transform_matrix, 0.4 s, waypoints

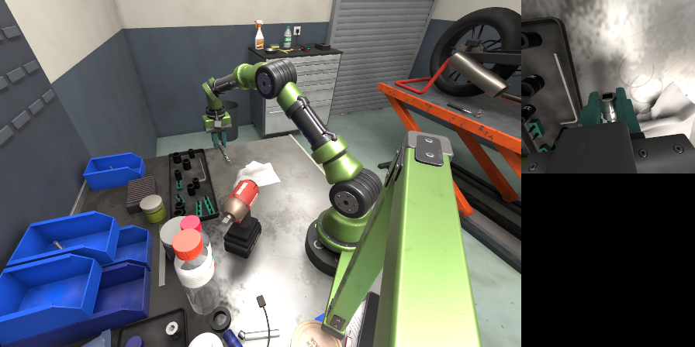R 515 -197 994, 3 -3 -100, -64 -77 0, 22. Camera 19 423 1459, 36 -70 -62, -89 -45 0
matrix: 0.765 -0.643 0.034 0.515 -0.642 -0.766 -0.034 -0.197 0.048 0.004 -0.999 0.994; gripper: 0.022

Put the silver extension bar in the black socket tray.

matrix: 0.867 -0.499 0.004 0.578 -0.499 -0.867 0.000 -0.098 0.003 -0.002 -1.000 0.992; gripper: 0.000
